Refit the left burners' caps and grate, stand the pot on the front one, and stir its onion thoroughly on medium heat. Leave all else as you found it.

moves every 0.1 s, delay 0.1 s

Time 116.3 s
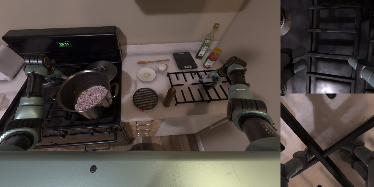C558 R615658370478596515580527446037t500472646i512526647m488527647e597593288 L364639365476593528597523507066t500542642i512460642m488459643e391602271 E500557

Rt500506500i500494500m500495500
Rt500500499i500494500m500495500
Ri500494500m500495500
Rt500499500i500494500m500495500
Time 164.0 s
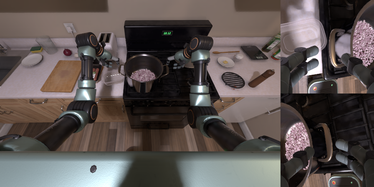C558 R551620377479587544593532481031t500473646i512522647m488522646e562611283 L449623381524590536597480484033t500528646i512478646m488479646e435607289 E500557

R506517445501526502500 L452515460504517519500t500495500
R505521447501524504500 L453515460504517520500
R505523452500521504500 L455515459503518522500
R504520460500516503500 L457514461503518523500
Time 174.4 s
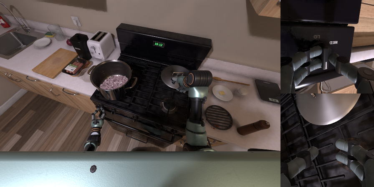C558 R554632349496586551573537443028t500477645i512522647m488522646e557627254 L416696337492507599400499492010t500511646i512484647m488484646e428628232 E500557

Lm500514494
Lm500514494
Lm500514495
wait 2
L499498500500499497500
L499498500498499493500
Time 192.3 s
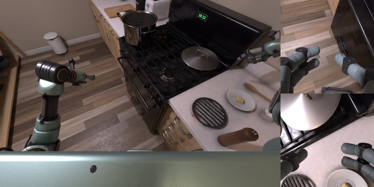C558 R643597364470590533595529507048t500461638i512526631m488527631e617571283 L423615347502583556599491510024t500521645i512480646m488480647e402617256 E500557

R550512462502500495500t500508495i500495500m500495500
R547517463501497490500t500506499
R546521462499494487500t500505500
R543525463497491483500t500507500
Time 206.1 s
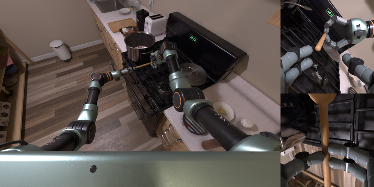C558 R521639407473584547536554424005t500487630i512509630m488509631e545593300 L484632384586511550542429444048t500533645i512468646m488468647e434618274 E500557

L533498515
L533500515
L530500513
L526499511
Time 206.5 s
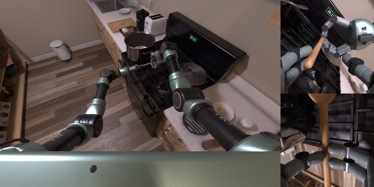C558 R520639407473584547536554424005t500487630i512509631m488509631e545593300 L497632390585512551543429444048t500533645i512468646m488468647e442614280 E500557

L519498507
L514497503
L508498500
hold
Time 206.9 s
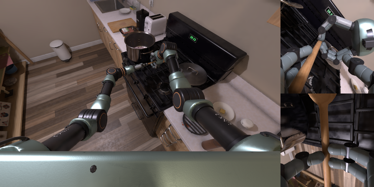C558 R520639407472584546536554424005t500487630i512509631m488509631e545593300 L504632393585512551543429444048t500533645i512468646m488468647e447610285 E500557

L500498499
hold
Lt500491500
Lt500482500
Lt500472491
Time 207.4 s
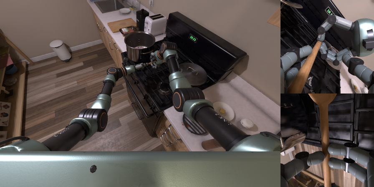C558 R520639407472584546536554424005t500487630i512509631m488509631e545593300 L504632393585512551543429444043t500528645i512468646m488468647e448610285 E500557

Lt500470486
Lt500473485
Lt500479487
Lt500483489
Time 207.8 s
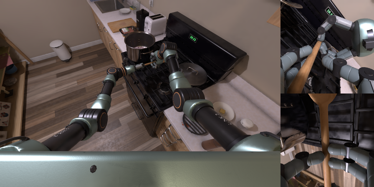C558 R520639407472584546536554424005t500487630i512509631m488509631e545593300 L504632393585512551543429444008t500493631i512468646m488468647e447610285 E500557

hold
Lt500491495
Lt500492491m500503500
Lt500492490i501504500m499505499
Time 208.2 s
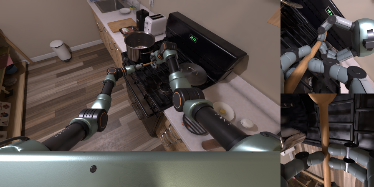C558 R520639407473584547536554424005t500487630i512509630m488509631e545593300 L504632393585512551543429444000t500482625i512466647m488465647e448610285 E500557

Lt500497494m499506499
Lt500501497m499507499
Rt500505498i500496498m500496498 Lt500505500i501506499m499507499
Rt500502499i500499499m500498499 Lt500498495
R500498497t500499500i500501500m500501500 Lt500497494i500503499m500504499
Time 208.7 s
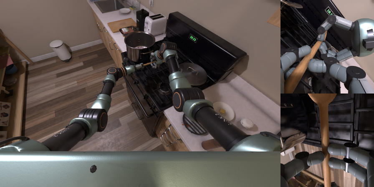C558 R520639407473584547536554424005t500487630i512509631m488509631e545593300 L504632393585512551543429444000t500484624i512467647m488466647e447610285 E500557

Rt500498500i500502500m500502500 Lt500496493
R501497497t500496500i500504500m500504500 Lt500495493
R502494496t500495500i500505500m500505500 Lt500495492
R503489493t500492500i500510500m500510500 Lt500494491
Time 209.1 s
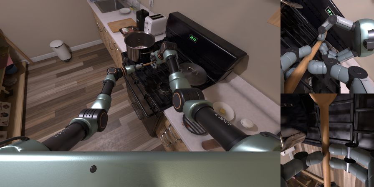C558 R521639407473584547536554424011t500484630i512512631m488512631e545594299 L504632393585512551543429444000t500482619i512467646m488466646e447610285 E500557

R505483490t500495500 Lt500494491
R507479487
R506481488
R504486491 Lt500499497
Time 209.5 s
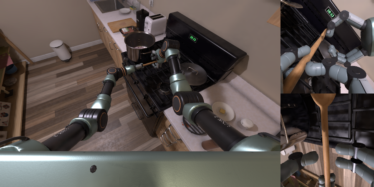C558 R523632403473584547536554424025t500478630i512521631m488520631e545598297 L504632393585512551543429444000t500481616i512465646m488465646e447610285 E500557

R502493496 Lt500500496
Lt500502497
Lt500502497
R500499498 Lt500501497i500503500m500503500
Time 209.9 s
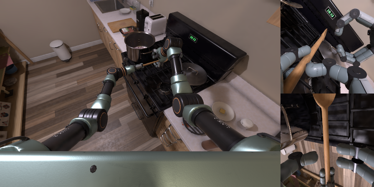C558 R523630402473584547536554424026t500478630i512521631m488521631e545598297 L504632394585512551543429444000t500483614i512467646m488467646e447610285 E500557

Lt500499495i500501500m500501500
Lt500495491
Lt500493488
Lt500491486
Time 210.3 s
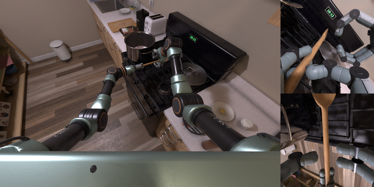C558 R524630402473584547536554424026t500478630i512521631m488521631e545598296 L504632394585512551543429444000t500482608i512466646m488467646e447610285 E500557

Lt500491487i500503500m500504500
Lt500491491i500505499m500506499
Lt500492497i500508499m500508499
Lt500495502
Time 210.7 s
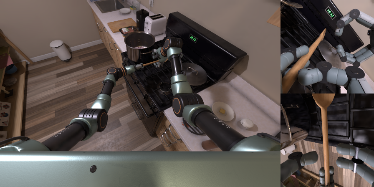C558 R524630402473584547536554424026t500478630i512521631m488521631e545598296 L504632393585513551543429444000t500477602i512462646m488463647e447610285 E500557

hold
hold
hold
L495497498502501503500
L489496497505503506500
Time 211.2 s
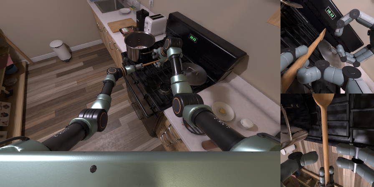C558 R524630402472584547536554424026t500478630i512521631m488521631e545598296 L504632394585512551543429444000t500475604i512461646m488462646e447610285 E500557

L481494494509506512500
L474493492512508517500
L470492491514509522500
L470492490515509524500
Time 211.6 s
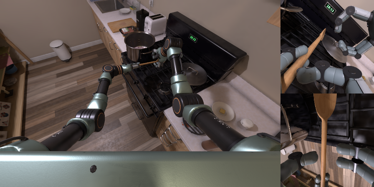C558 R523630402472584547536554424026t500478630i512521631m488521631e545598296 L498630392586521546549443434000t500475604i512461646m488462646e443611285 E500557

L471491491515509525500
L472490492514508525500
L472487493514508525500
L473485494513507526500
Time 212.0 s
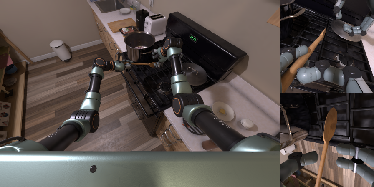C558 R524630402472584547536554424026t500478630i512521631m488521631e546598296 L485628389581541543554477419000t500475605i512461646m488462646e438612284 E500557

L472482496514506526500
L472478497514504526500
L471473498514503527500
L471468498514501527500
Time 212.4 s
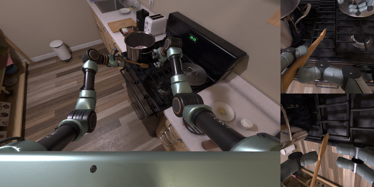C558 R524630402473584547536554424026t500478630i512521631m488521631e546598296 L472620387563562548548517414000t500475605i512461646m488463646e435611284 E500557

L471462498514499527500
L471457497514497526500
L470450496514495526500
L470448493514494524500
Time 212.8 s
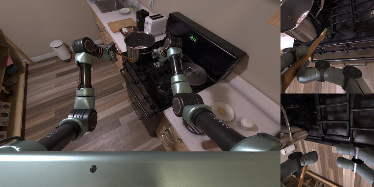C558 R524630402473584547536554424026t500478630i512521631m488521631e546598296 L460608387540569560539546420000t500475605i512461646m488463646e437610285 E500557

L474450491512493520500
L479457490510493516500
L485468492507494511500
L491480494504496506500
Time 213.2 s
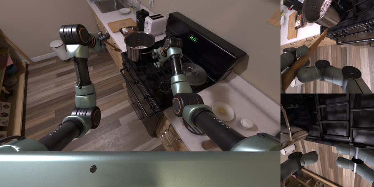C558 R524630402473584547536554424026t500478630i512521631m488521631e546598297 L447586384512565575528570435000t500475605i512462646m488463646e442608288 E500557

L496491497502498502500
L499496498
hold
hold
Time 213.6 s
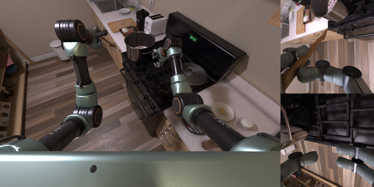C558 R524630402473584547536554424026t500478630i512521631m488521631e545598296 L446583384508564577527573437000t500475605i512462646m488463646e442608289 E500557

hold
B503506494
B507516482
B513528469
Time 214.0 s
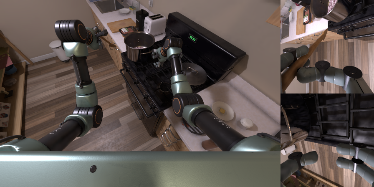C558 R523630402472584547536554424026t500478630i512521631m488521631e545598297 L446583384508563577527573437000t500475605i512462646m488463646e441608288 E500557

L495501502500500500500 B519538458
B524548448
B527554440
B530559434
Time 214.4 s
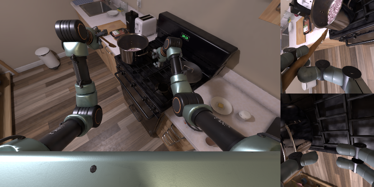C558 R523630402472584547536554424026t500478630i512521631m488521631e546598297 L445583384507564577527573437000t500475606i512462646m488464646e443608287 E500557

B532560432
B531559434
B529556436
B526552441
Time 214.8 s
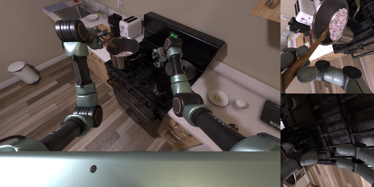C558 R524630402473584547536554424026t500478630i512521631m488521631e547598297 L446583384508564577527573437000t500475605i512462646m488464646e444608286 E500557

B523545449
B518535460
B512524472
B506513485
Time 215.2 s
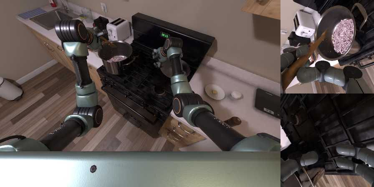C558 R524630401473584546536554424026t500478630i512521631m488521631e547598295 L446584383508564577527573437000t500475605i512462646m488464646e444608288 E500557

R505498497500500500500
hold
hold
hold
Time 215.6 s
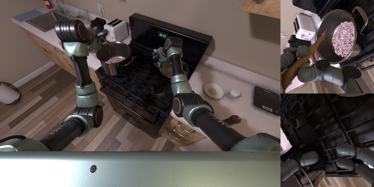C558 R524630402473584546536554424026t500478630i512521631m488521631e545598297 L446583383507564577527573437000t500475606i512463646m488464646e442608289 E500557

hold
hold
hold
hold
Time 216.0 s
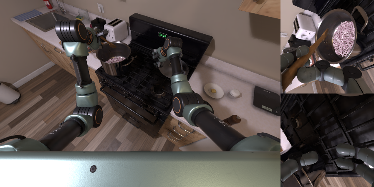C558 R524630402473584546536553424026t500478630i512521631m488521631e546597296 L446583384508564577527573437000t500475605i512463646m488464646e443608288 E500557

R501498497
hold
L500500500
L499505504499500500500
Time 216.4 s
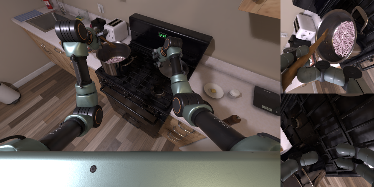C558 R523630402473584546536554424026t500478630i512521631m488521631e545598297 L446583384507564577527573437000t500475606i512463646m488464646e442608289 E500557

L498511509498500501500
R501499499 L498521517496499502500
L498530524494499503500
L498536529492499502500
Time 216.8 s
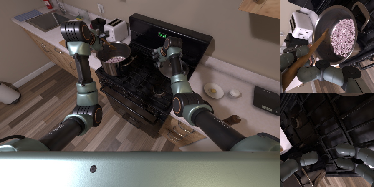C558 R524630402473584546536554424026t500478630i512521631m488521631e546598297 L445590389506567574526570434000t500475606i512463646m488464646e442607289 E500557

L499537529491499502500
L499534527492500502500
L501529523493500502500
L501527521493500501500
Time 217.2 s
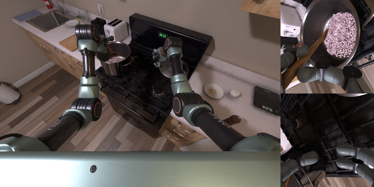C558 R524630402473584546536554424026t500478630i512521631m488521631e546598296 L445607402503577564524562425000t500475605i512463646m488464646e442601295 E500557

L502526520493500501500
L502526520492500501500
L501523518493499502500
L496514511496498507500
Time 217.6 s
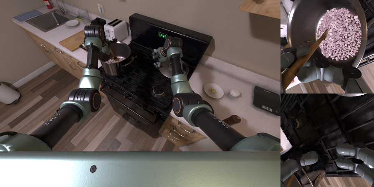C558 R524630402473584546536554424026t500478630i512521631m488521631e546598297 L445617410502583556523554419000t500475606i512463646m488464646e442594300 E500557

L490505502499498511500
L488497493497498512500
L490493488494498511500
L494489485490498508500
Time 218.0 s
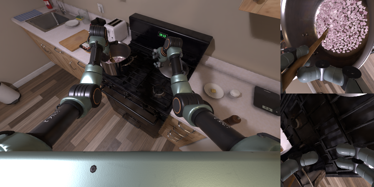C558 R524630402473584546536554424026t500478630i512521631m488521631e546598296 L441618410487585550518552416000t500475606i512463646m488464646e444589303 E500557

L497489484488498505500
L500487483487498502500
L503487484486499499500
L505488485486500495500
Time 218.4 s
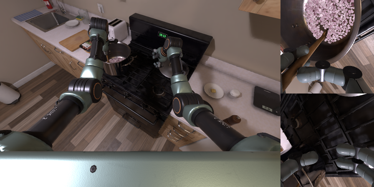C558 R524630402473584546536554424026t500478630i512521631m488521631e545598296 L440615404482591536518539410000t500475606i512463646m488464646e445585306 E500557

L507489487487500492500
L508491489490500490500
L509492491492500488500
L510496494496500486500
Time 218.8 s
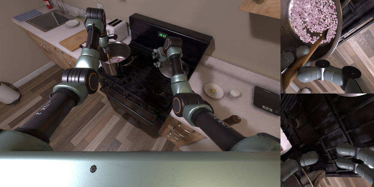C558 R524630402473584546536554424026t500478630i512521631m488521631e545598296 L444611400495598520521520404000t500475606i512463646m488464646e443574310 E500557

L511499498500500485500
L510503501503500486500
L510505503506500487500
L511507506509500489500
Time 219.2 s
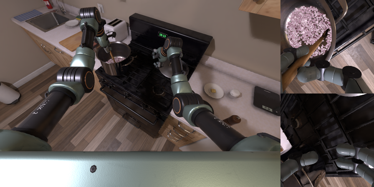C558 R524630402473584546536554424026t500478630i512521631m488521631e546598296 L448612400512597521524518405000t500475606i512463646m488464646e440575310 E500557

L510508508511500491500
L508510510513499494500
L506510512514498496500
L504511514514498499500
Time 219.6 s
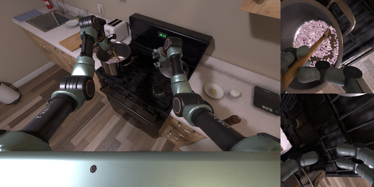C558 R524630402473584546536554424026t500478630i512521631m488521631e546598296 L452616406523589538528532409000t500475606i512463646m488465646e438585306 E500557

L502510515513498502500
L499509515513498504500
L496508515512497506500
L492508514511497508500t500503503
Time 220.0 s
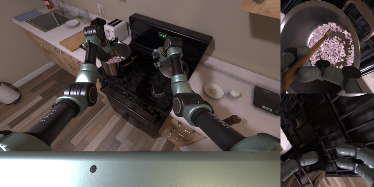C558 R524630402473584546536554424026t500478630i512521631m488521631e546598296 L452620412519583552529546416000t500475606i512464646m488466646e439589304 E500557

L490507512509497510500t500507502
L488505509507497512500t500509503
L486505505504496513500t500509503i499502500m500502500
L483505501501496514500t500506500i499500500m501501500
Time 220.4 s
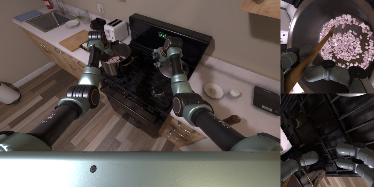C558 R524630402473584546536554424026t500478630i512521631m488521631e545598297 L447622418506578563525560424000t500483608i512468646m488469646e441591303 E500557

L483502497498496514500t500500498i499501500m501500500
L485497492496496513500t500492496i498502500m502500501
L488492487494496512500t500487502
L491490483492497510500t500488504
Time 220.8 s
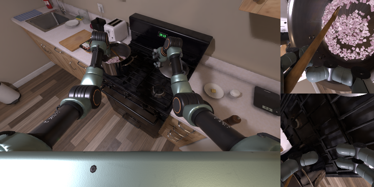C558 R524630402473584546536553424026t500478630i512521631m488521631e546598296 L441622416489579560518561423000t500483607i512467646m488469646e443591302 E500557

L493488482490497508500t500487497
L496488481488497506500t500494494
L499488481487498504500t500502500
L500500500501500500500t500508504
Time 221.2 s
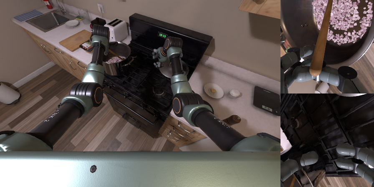C558 R524630402473584546536554424026t500478630i512521631m488521631e546598297 L438618409478585548515551415000t500470606i512469646m488469647e445589304 E500557

Lt500507505
hold
hold
Lt500501501
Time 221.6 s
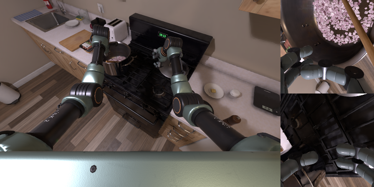C558 R524630402473584546536554424026t500478630i512521631m488521631e546598296 L438619410479584550515554417000t500478611i512469646m488469647e445589303 E500557

Lt500500502
hold
Lt500500502
Lt500500501
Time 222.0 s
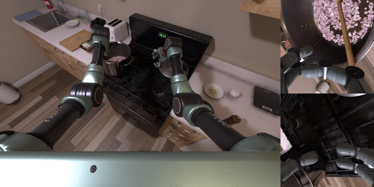C558 R524630402473584546536554424026t500478630i512521631m488521631e545598296 L438619411479584550515554417000t500478613i512469646m488469647e445589303 E500557

Lt500500498
Lt500500497
hold
hold
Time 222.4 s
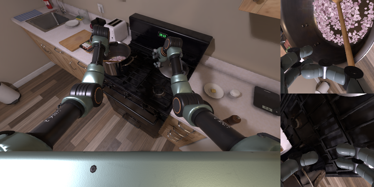C558 R524630402473584546536554424026t500478630i512521631m488521631e546598296 L438619411479584550515554417000t500478611i512469646m488469647e445589303 E500557

hold
hold
Lt500500501
hold
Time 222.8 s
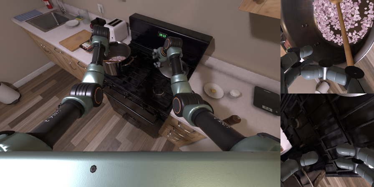C558 R524630402473584546536554424026t500478630i512521631m488521631e546598296 L438619411479584550515554417000t500478611i512469646m488469647e445589303 E500557

Lt500500502
hold
Lt500500502
Lt500500501
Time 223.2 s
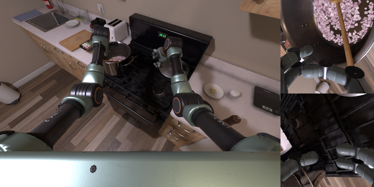C558 R524630402473584546536554424026t500478630i512521631m488521631e546598296 L438619411479584550515554417000t500478613i512469646m488469647e445589303 E500557

Lt500500498
Lt500500497
hold
hold
hold
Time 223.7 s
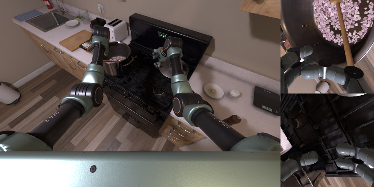C558 R524630402473584546536554424026t500478630i512521631m488521631e546598296 L438619411479584550515554417000t500478610i512469646m488469647e445589303 E500557

hold
Lt500500501
hold
Lt500500502
hold
Lt500500502
Lt500500501
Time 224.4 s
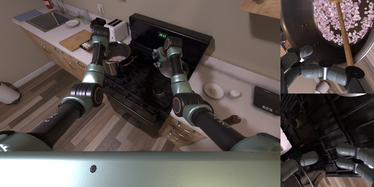C558 R524630402473584546536554424026t500478630i512521631m488521631e546598296 L438619411479584550515554417000t500478612i512469646m488469647e445589303 E500557

Lt500500498
hold
hold
hold
hold
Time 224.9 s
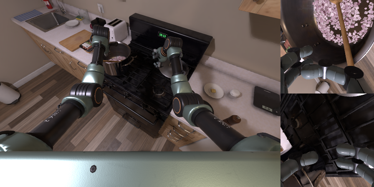C558 R524630402473584546536554424026t500478630i512521631m488521631e546598296 L438619411479584550515554417000t500478611i512469646m488469647e445589303 E500557

hold
hold
Lt500500501
hold
Lt500500502
